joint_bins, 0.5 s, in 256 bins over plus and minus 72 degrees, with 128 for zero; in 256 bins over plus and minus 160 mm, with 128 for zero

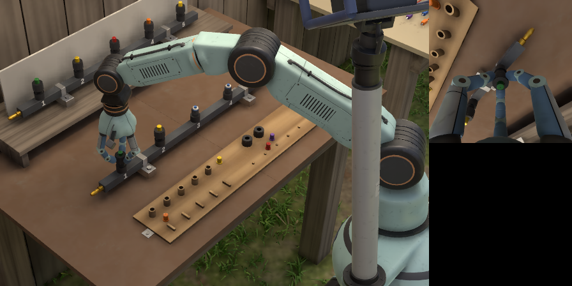R joints -26 47 58 -4 66 20, 566 280 896, 0 0 -100, 99 13 0, 23, tips 0 -19 146, 17 9 146, -16 10 146. Torso joints 236. Base. Camera -495 1148 2109, 49 -57 -65, -75 -66 2

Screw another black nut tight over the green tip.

128 128 128 128 128 228 14 128 128 128 128 129 129 128 128 128 128 128 128 128
